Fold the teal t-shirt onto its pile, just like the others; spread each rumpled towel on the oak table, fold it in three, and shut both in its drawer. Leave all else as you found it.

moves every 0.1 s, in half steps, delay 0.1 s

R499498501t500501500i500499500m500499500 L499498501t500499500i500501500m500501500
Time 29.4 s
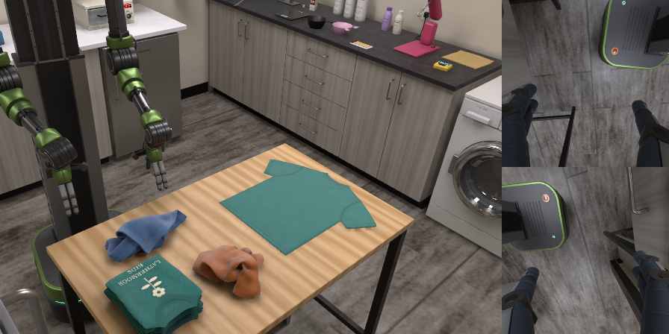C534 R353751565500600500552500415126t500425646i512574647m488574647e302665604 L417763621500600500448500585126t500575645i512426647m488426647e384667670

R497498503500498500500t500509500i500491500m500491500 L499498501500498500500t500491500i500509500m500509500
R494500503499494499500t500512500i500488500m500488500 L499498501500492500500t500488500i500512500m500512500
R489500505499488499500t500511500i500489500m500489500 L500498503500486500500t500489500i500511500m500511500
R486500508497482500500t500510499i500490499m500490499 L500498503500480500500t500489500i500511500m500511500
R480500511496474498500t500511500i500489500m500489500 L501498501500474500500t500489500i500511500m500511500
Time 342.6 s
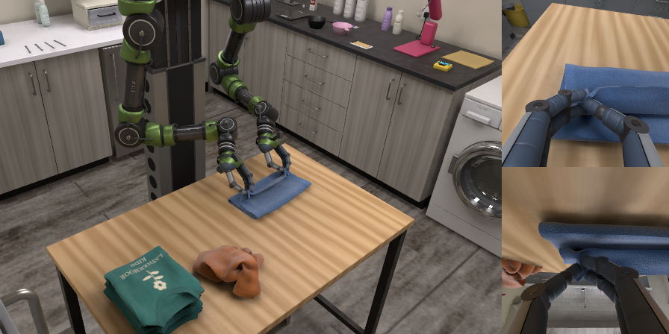C534 R504745581555565447563510577000t500487646i512504646m488505647e399711616 L538746617555565447430500429000t500506641i512493644m488493644e475699732

R490508507493500493500t500483500i500523500m500522500 L495508510492500491500t500524505i500479503m500479503
R489508505494500494500t500486501i500517500 L495506510i500483502m500483502
R490506507t500494500i500508500m500507500 L492506510t500508501i500493500m500493500
R490504507i500502500 L492504510t500502500m500498500
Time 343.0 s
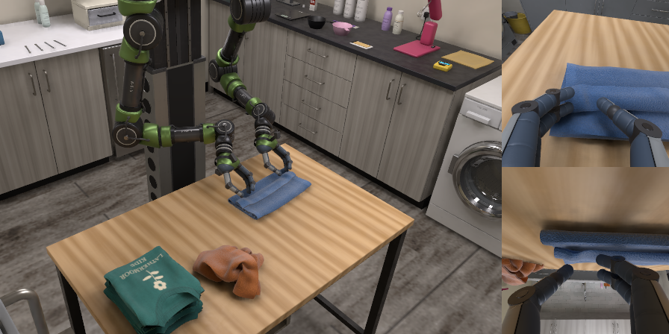C534 R503747582557560444563511577035t500473645i512525646m488525646e397710615 L537747618557560444430500429035t500527646i512475647m488475647e474698734

R488502508 L492504510
R487502509501500502500 L491502513
R482500512502500503500 L488500518501500502500
R478496517503500505500 L481496522502500503500
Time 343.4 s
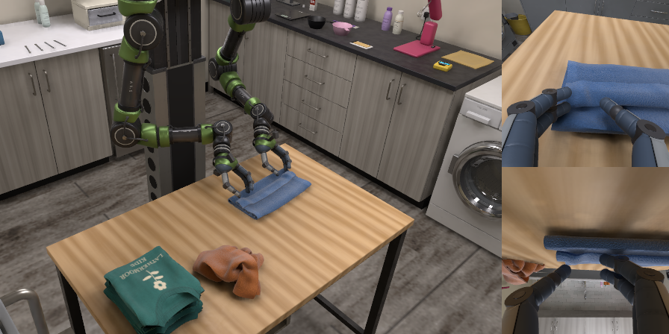C534 R501747583558559444563511577039t500471645i512527646m488527646e395710615 L536747620558559444430500429039t500529646i512473646m488473647e473697736

R475494521505500504500 L479492526505500504500
R472492523505500504500 L477490527506500506500
R472488523507500507500 L477488527507500507500
R472482523509500511500 L476482525509500511500
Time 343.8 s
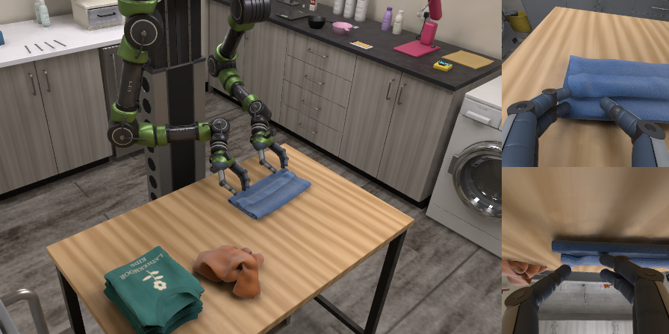C534 R497747586556562445563511577039t500471645i512527646m488527646e393709613 L533747624556562445430500429039t500529646i512473646m488473647e472694740

R475472521512500511500 L477474524510500512500
R477464520513500513500 L479464523513500513500
R481458515514500515500 L486458519514500515500
R487454509515500516500 L490452514517500515500
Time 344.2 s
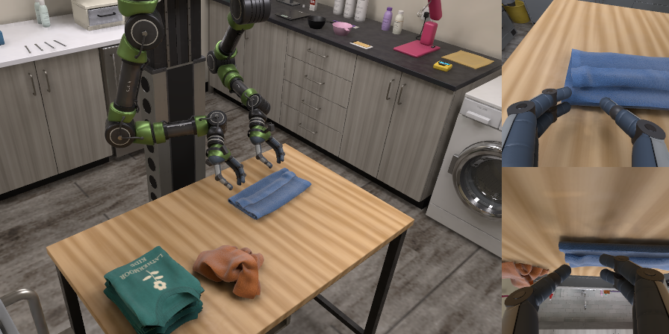C534 R493743589553568449562510577039t500471645i512527646m488527646e391708612 L530743628553568448430500429039t500529646i512473646m488473647e471691743

R492450503516500518500 L495450508518500517500
R497446499518500517500 L500446504518500517500
R499448498515500516500 L502450503515500516500
R499454498514500515500 L504454502514500515500
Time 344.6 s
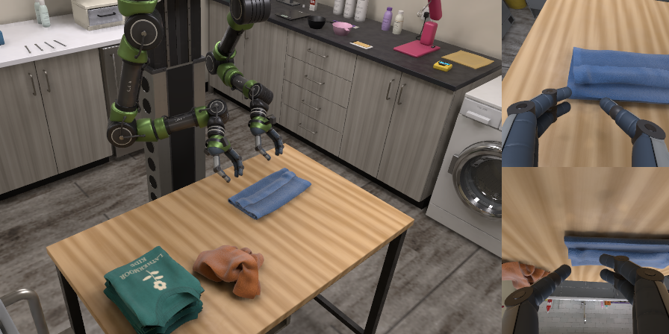C534 R491736590546577455561509578039t500471645i512527646m488527646e393709613 L528736630546576455430500429039t500529646i512473646m488473647e470693741

R499468498 L504468502
hold
hold
hold
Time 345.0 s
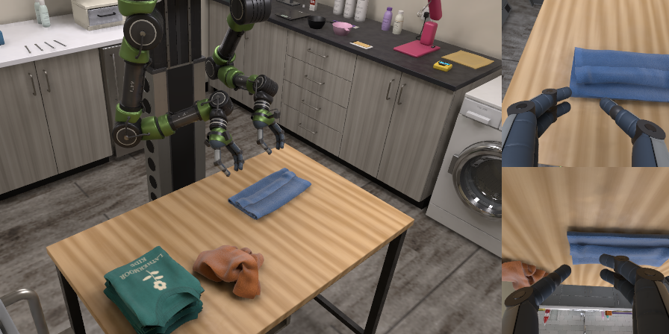C534 R491730590541582460561508579039t500471645i512527646m488527646e397710615 L529730630541582459430500429039t500529646i512473646m488473647e470696735

hold
hold
B500500497
B500500489
R500500500 B501501476
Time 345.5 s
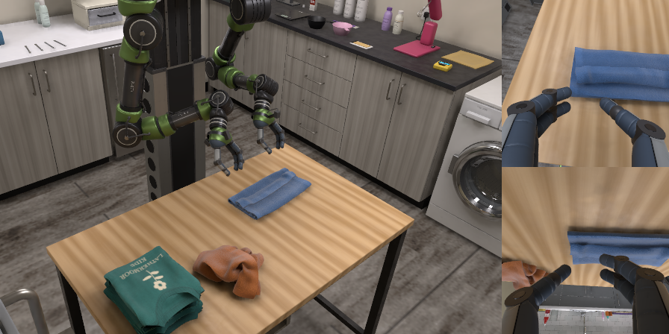C534 R491730590541582460561508579039t500471645i512527646m488527646e397710615 L529730630541582460430500429039t500529646i512473646m488473647e470696735

B501501463
B501501452
B502501443
L497500500 B502502435
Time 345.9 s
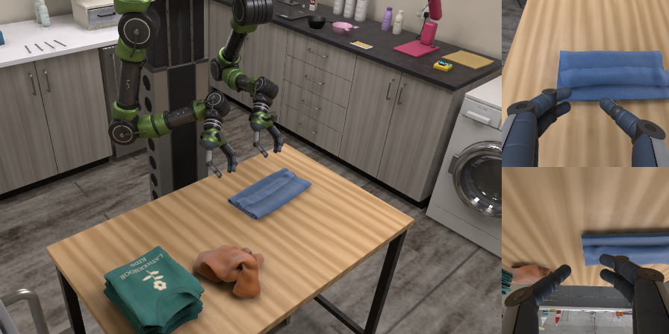C534 R483730586537582456569508572039t500471645i512527646m488527646e392710621 L525730622536582456423500436039t500529646i512473646m488473647e477696732

B502502429
B502502425
B503502423
B502502424
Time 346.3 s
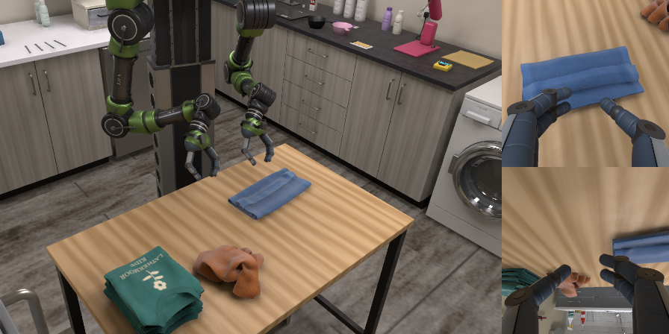C534 R466730580527582449582508556039t500471645i512527646m488527646e385710632 L514730606526582449411500454039t500529646i512473646m488473647e491696724

B502502427
B502502432
B502502438
B501501447
